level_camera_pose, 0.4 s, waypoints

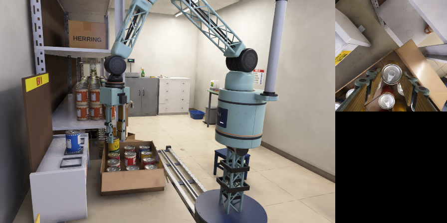R -241 356 1044, -1 100 -1, 53 1 85, 51. Base. Camera 1244, 1 21 98, 100 -4 0
R440589511499600499553501585051 B500500500

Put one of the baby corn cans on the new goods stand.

R435565502499600500524500597042
